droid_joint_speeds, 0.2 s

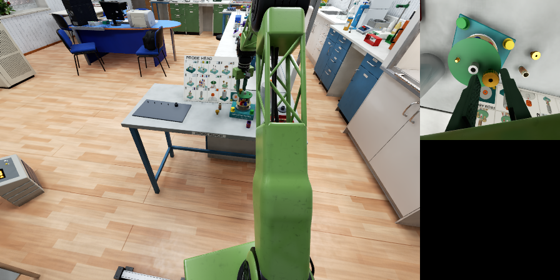R joints 14 42 82 0 56 155, 933 -221 158, 0 0 -100, -19 98 0, 33. Torso joints 633. Base. Camera 20 176 679, 71 -16 -69, -22 -97 0

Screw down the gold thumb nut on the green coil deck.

[0.00, 0.00, 0.00, 0.00, 0.00, -0.73, 0.68, 0.000, 0.000, 0.000, 0.00]
